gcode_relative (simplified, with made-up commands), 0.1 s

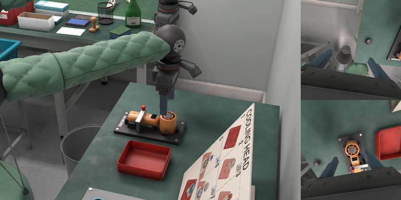R 906 75 107, 0 0 -100, 12 -99 0, 80. L 797 353 164, 0 0 -100, 0 -100 0, 110. Camera 1252 -900 801, -32 77 -55, 92 39 1

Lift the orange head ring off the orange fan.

T1 G91 G1 X2.3 Y-3.6 Z-5.4
